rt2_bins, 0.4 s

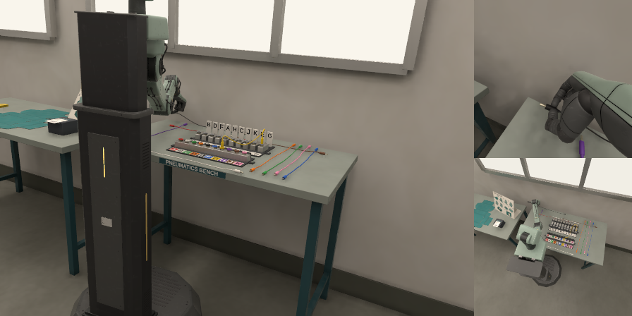R 851 300 910, 4 23 -97, 99 -12 1, 0, tips 22 42 128, 25 66 130, 8 53 78, -13 50 70. Base. Camera -1205 -836 1400, 90 31 -31, 34 -94 7

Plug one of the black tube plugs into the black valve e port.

0 120 97 187 80 121 134 255 128 128 127 128 128 128 128 128 128 128 128 128 128 128 128
